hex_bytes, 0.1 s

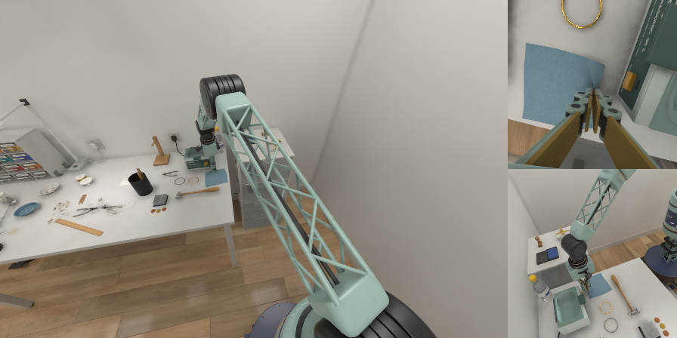R -279 805 882, 0 100 1, -34 -1 94, 2. Camera 829, 0 67 74, 100 0 0

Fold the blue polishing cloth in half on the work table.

8047F47A7800800800FFF
